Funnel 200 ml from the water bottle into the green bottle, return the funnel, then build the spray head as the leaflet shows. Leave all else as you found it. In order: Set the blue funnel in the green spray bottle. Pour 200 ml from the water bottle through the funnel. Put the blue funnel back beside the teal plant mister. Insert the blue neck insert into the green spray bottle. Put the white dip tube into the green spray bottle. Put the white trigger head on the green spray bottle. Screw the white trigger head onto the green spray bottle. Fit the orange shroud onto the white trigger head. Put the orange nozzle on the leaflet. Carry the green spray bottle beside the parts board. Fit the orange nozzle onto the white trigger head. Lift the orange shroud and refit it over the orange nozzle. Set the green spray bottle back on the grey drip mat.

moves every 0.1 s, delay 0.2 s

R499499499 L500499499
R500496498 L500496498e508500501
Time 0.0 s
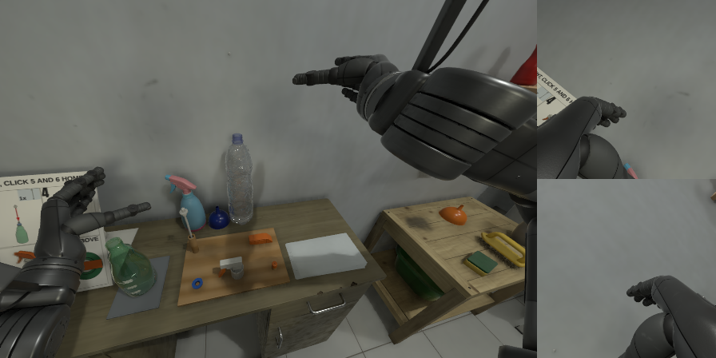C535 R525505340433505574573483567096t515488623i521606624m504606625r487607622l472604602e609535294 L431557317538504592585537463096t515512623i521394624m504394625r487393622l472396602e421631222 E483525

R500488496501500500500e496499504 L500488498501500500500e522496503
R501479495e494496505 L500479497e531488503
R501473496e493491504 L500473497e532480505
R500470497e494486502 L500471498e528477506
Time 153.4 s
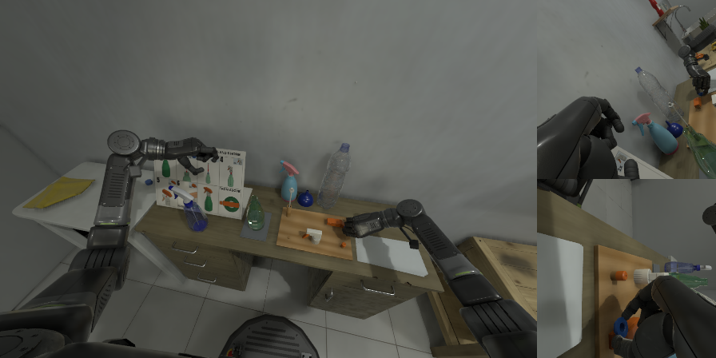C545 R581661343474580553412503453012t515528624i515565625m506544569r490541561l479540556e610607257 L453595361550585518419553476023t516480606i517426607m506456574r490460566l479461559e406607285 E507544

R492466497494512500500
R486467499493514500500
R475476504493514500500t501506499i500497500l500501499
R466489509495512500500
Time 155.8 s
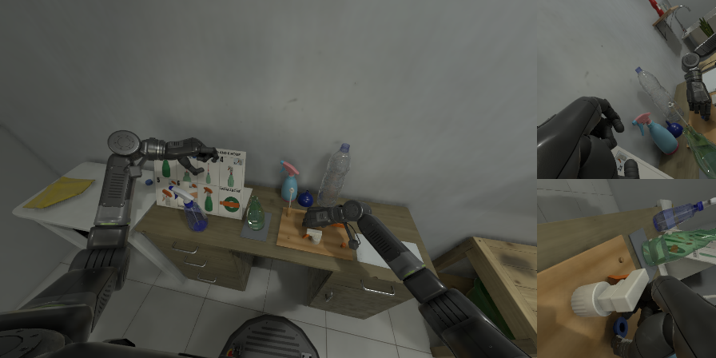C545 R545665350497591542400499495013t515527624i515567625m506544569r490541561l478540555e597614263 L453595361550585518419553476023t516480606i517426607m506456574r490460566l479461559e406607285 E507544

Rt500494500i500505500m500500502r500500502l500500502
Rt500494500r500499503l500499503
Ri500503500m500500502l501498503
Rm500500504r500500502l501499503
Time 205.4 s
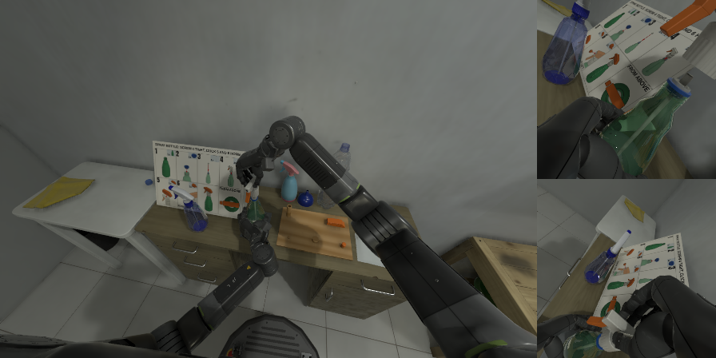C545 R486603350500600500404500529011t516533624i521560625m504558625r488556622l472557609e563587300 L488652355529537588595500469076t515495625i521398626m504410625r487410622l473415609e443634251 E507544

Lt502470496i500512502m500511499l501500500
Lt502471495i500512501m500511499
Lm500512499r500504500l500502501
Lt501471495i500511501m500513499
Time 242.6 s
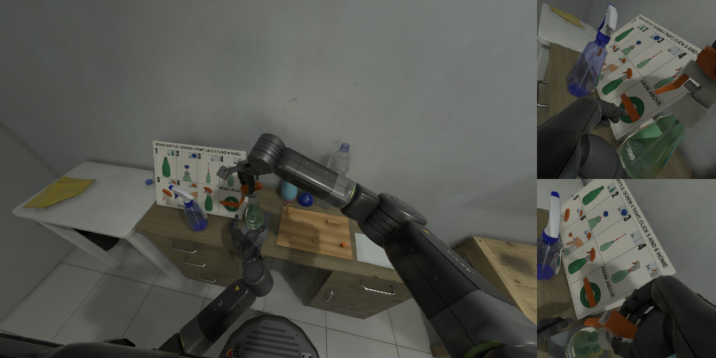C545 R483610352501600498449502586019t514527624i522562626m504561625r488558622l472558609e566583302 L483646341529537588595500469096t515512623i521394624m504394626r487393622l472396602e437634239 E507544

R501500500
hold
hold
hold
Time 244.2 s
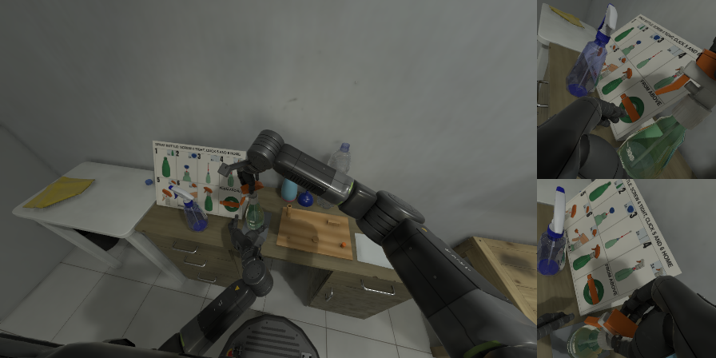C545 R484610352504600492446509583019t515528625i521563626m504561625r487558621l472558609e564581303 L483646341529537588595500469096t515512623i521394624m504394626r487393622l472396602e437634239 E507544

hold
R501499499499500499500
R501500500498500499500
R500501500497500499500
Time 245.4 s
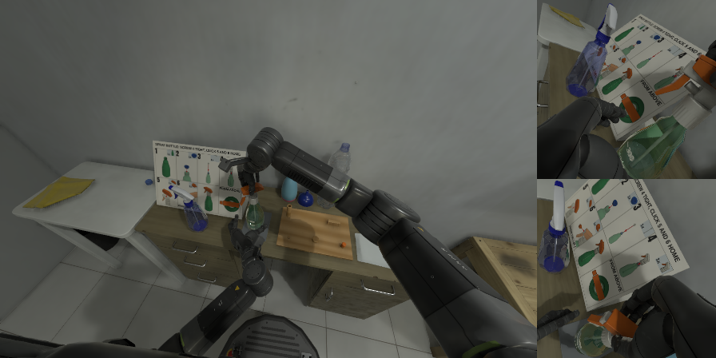C545 R484613352503599485447514584019t515528625i521563626m504561625r487558621l472558609e562581302 L483646341529537588595500469096t515512623i521394624m504394626r487393622l472396602e437634239 E507544

hold
hold
hold
hold
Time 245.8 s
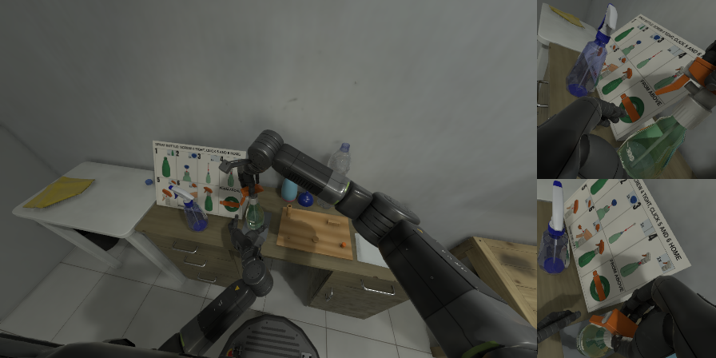C545 R484613352502599485448514584019t515528625i521563626m504561625r487558621l472558609e563582302 L483646341529537588595500469096t515512623i521394624m504394626r487393622l472396602e437634239 E507544

Rr500499499
R501500499
hold
hold
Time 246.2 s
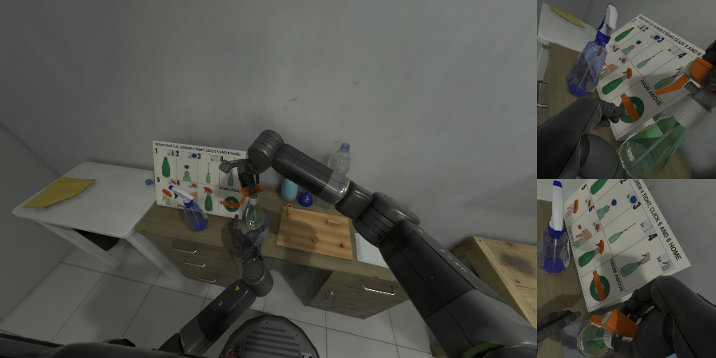C545 R484613352502599485448514584019t515528625i521563626m504562625r487559621l472558609e563582302 L483646341529537588595500469096t515512623i521394624m504394626r487393622l472396602e437634239 E507544

Rr501500500
hold
hold
Rt500507499i500496499m500498500r500499500
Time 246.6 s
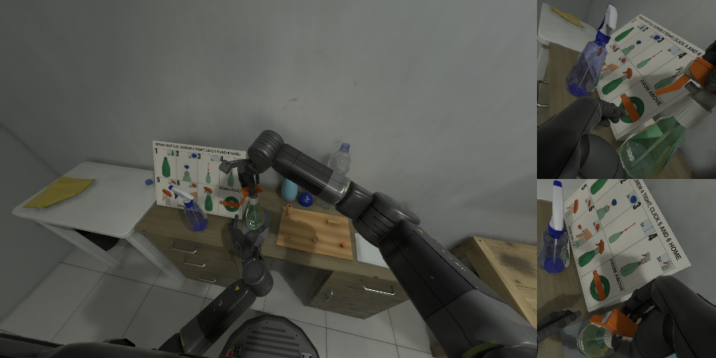C545 R484613352502599485448514584019t515528625i521563626m504562625r488559621l472558609e563582302 L483646341529537588595500469096t515512623i521394624m504394626r487393622l472396602e437634239 E507544

Rt500499500i500499500m500499500r499500500
Ri500501500m500501500r499501500l500501500
Rt500499500i500502500m500502500r500502500l500502500
Rt500499500i500502500m500503500r500503500l500503500
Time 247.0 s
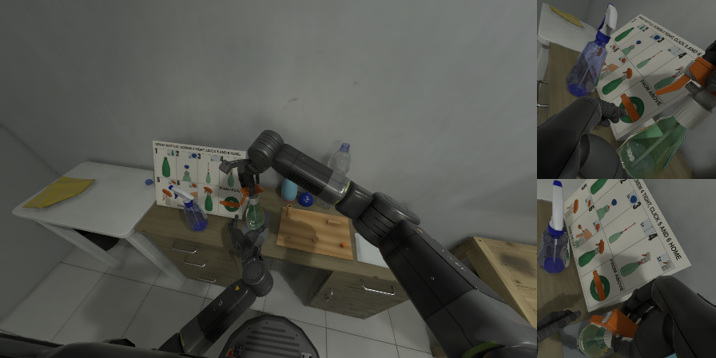C545 R484614352502599485448514584022t515526625i521564626m504562625r487560621l472558609e563582302 L483646341529537588595500469096t515512623i521394624m504394626r487393622l472396602e437634239 E507544

Rt500497500i500503500m500503500r500503500l500504500
Ri500504500m500504500r500506500l500508500
Rt500499499i500503499r500506500l500509500
Ri500501499l500507500
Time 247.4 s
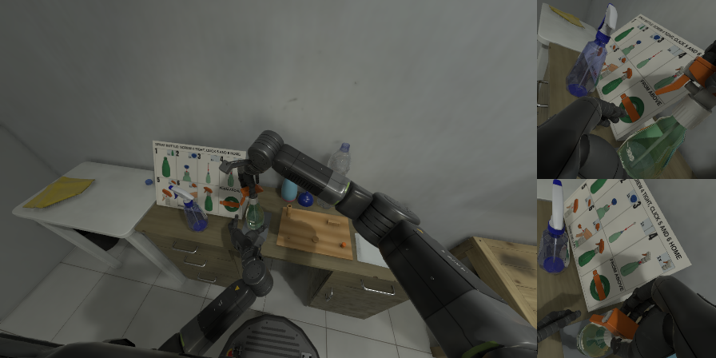C545 R484614352502599485448514584028t515524625i521568626m504566625r487564621l472564609e563582302 L483646341529537588595500469096t515512623i521394624m504394626r487393622l472396602e437634239 E507544

hold
Rt500501500
hold
R501498499502501501500
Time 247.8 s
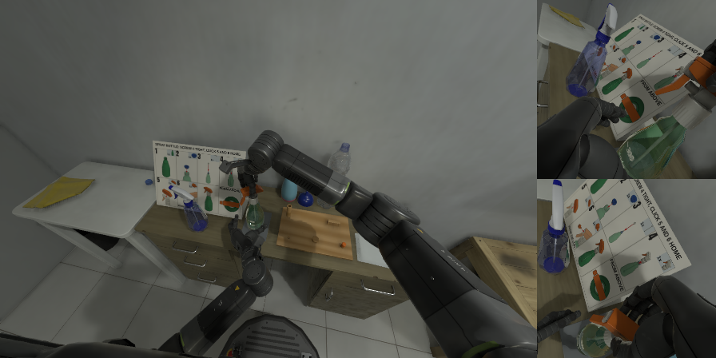C545 R484614352502599485448514584028t515525624i521569625m504568626r487568621l472571609e563582302 L483646341529537588595500469096t515512623i521394624m504394626r487393622l472396602e437634239 E507544

R502497499506503501500
R503496499509505501500
R503495498511506500500
R502496498509505500500
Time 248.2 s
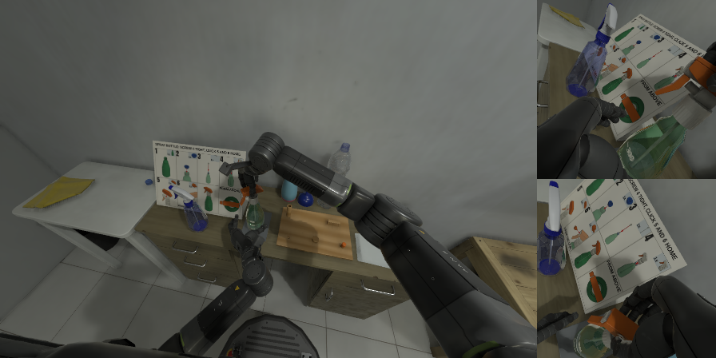C545 R484613352501600492451507587028t515525624i521569625m504568626r487568621l472571609e565583301 L483646341529537588595500469096t515512623i521394624m504394626r487393622l472396602e437634239 E507544

hold
hold
hold
Rt500505500i500496500m500494500r500496500l500495500
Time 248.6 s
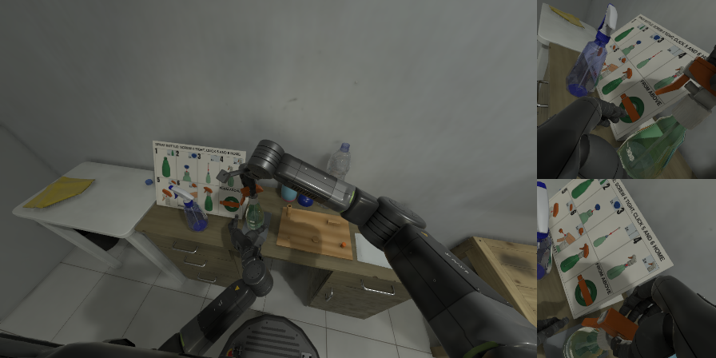C545 R485612352500600500455500589028t515525624i521569625m504568626r487568621l472571609e566584301 L483646341529537588595500469096t515512623i521394624m504394626r487393622l472396602e437634239 E507544

hold
Rt500505500i500496500m500494500r500496500l500495500
Rt500499500i500495500m500499499r500496500l500494500
Rr500496500l500494500
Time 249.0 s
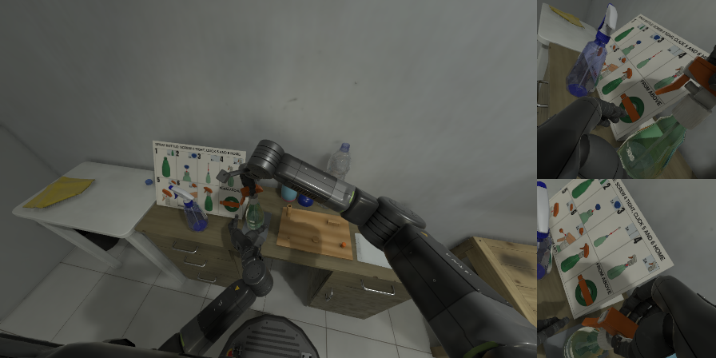C545 R485612352500600500455500589021t515528625i521565625m504563626r487565621l472566610e566584301 L483646341529537588595500469096t515512623i521394624m504394626r487393622l472396602e437634239 E507544

Rt500503499i499500500m500498499r500495500
Rt501518495i499495498m500494499r500495500
Rt503531489i499488495m500491497r501497499
Rt504538483i500482493m501489496r501495498
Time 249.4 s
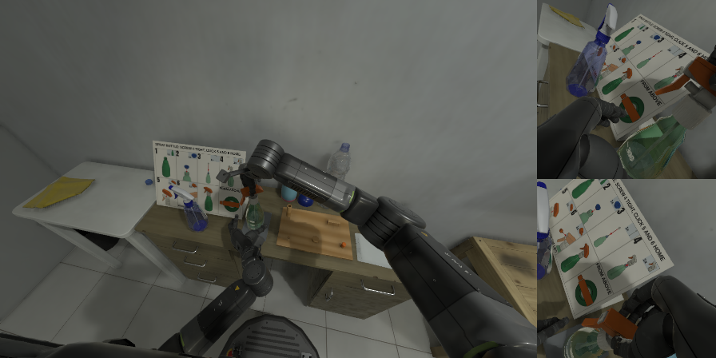C545 R485612352500600500455500589019t515528624i521563625m504562625r487561622l472560610e566584301 L483646341529537588595500469096t515512623i521394624m504394626r487393622l472396602e437634239 E507544

Rm501489495r501494498
Ri499481493m501488495r500495498l500499500
hold
Rt502535484
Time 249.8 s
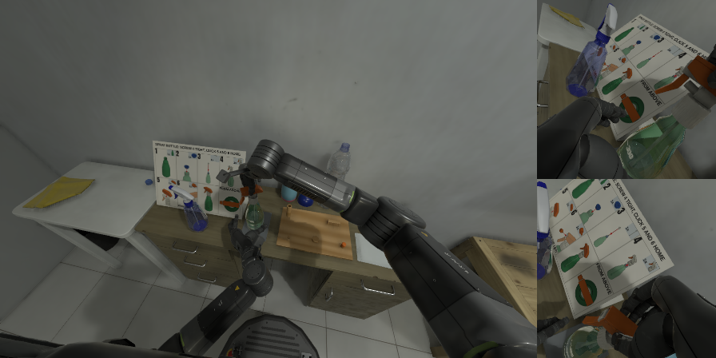C545 R485612352501600500455500589017t517531624i522563625m504562625r488560622l472560610e566584301 L483646341529537588595500469096t515512623i521394624m504394626r487393622l472396602e437634239 E507544

Ri500480492
hold
hold
R501501499
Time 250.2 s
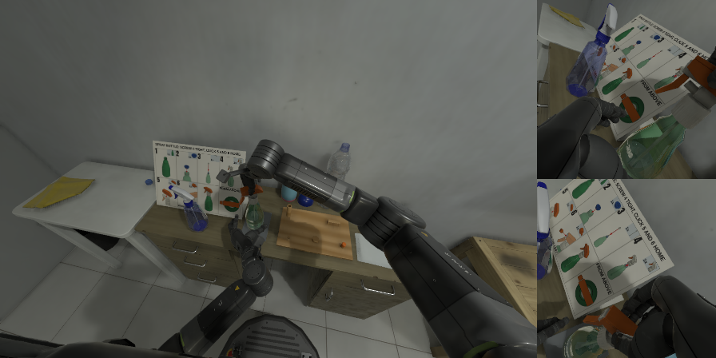C545 R485612352500600500455500589016t517531624i520563625m504562625r487560621l472559610e566584301 L483646341529537588595500469096t515512623i521394624m504394626r487393622l472396602e437634239 E507544

R500503499
R500504499
R500506499
R500507500t501535484
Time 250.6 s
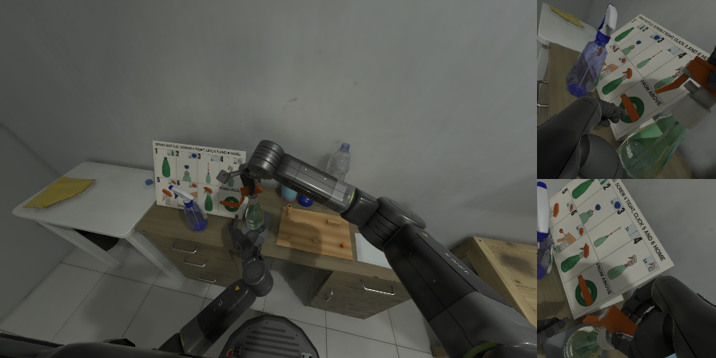C545 R484612352500600500455500589016t517531624i520563625m504561625r487560621l472559610e566585301 L483646341529537588595500469096t515512623i521394624m504394626r487393622l472396602e437634239 E507544

R501509500
R501510499
R501512499
R501514500
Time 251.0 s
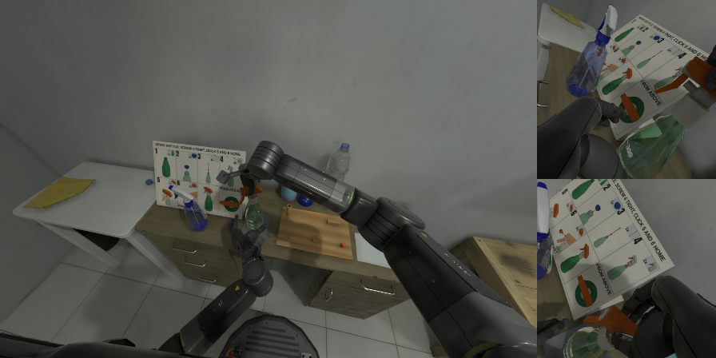C544 R484613353500600501455499589016t517531624i520563625m504561625r487559621l472559610e566585301 L483646341529537588595500469096t515512623i521394624m504394626r487393622l472396602e437634239 E507544

R501515500t503536483i500481493m501489496
R501516499
R501518499
R500500501499500500500
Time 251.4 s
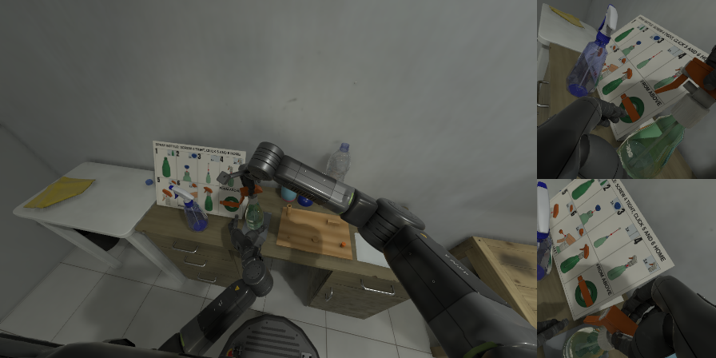C544 R484613353500600502455498589016t517531624i521563625m504561625r487559621l472559610e566585301 L483646341529537588595500469096t515512623i521394624m504394626r487393622l472396602e437634240 E507544

hold
hold
hold
R501502499
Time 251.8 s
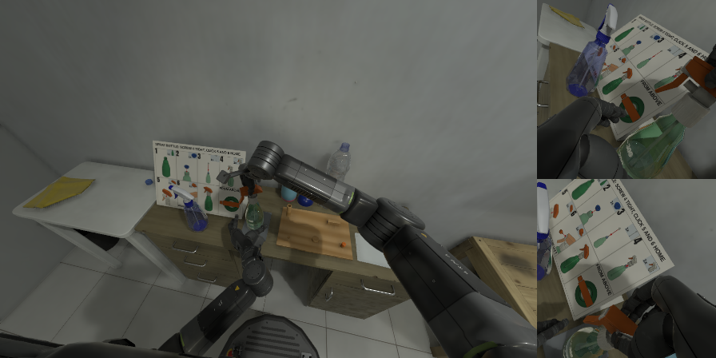C545 R484612353500600501455499589016t518531624i521564625m505562625r487560621l472559610e566585301 L483646341529537588595500469096t515512623i521394624m504394626r487393622l472396602e437634239 E507544

hold
R501501499499500499500
R501499499
hold
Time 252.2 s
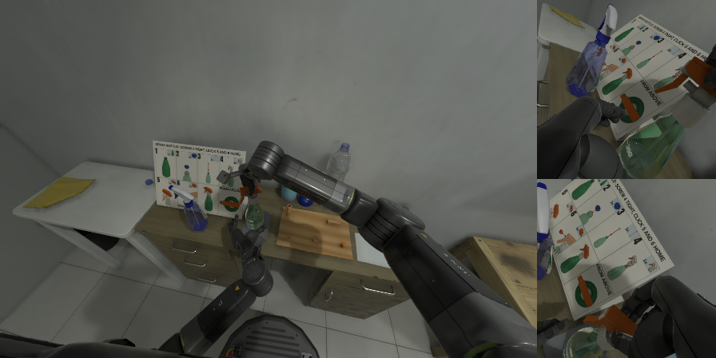C545 R484613353500600501455500589016t518531624i521564625m505562626r487560621l472559610e566585301 L483646341529537588595500469096t515512623i521394624m504394626r487393622l472396602e437634239 E507544

R500501499
R500503499
hold
hold
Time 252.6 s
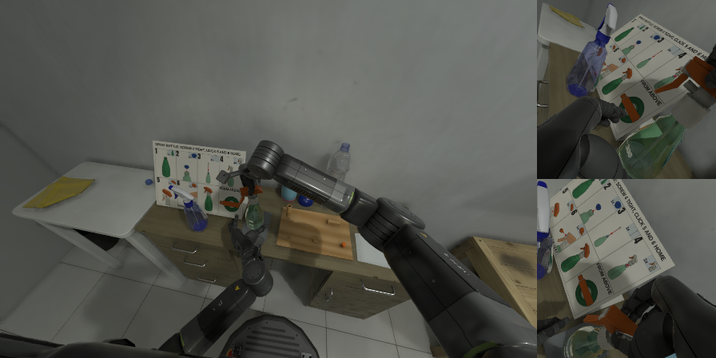C545 R484613352500600500455500589016t518531624i521564625m505562625r487559621l472559609e566585301 L483646341529537588595500469096t515512623i521394624m504394626r487393622l472396602e437634239 E507544

hold
hold
Li499500500m500510500r500504501
Li497500500m500533492r500524499l501512505
